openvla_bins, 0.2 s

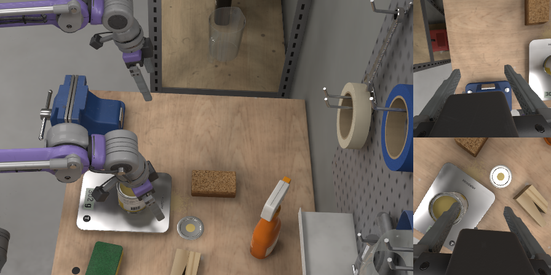R -126 141 1470, 17 47 87, 48 73 -49, 80. L -142 -135 1599, 21 58 79, -1 81 -59, 80. Camera 1396, 5 -59 -81

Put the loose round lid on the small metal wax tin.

152 132 132 125 141 152 255 128 128 128 128 128 128 254
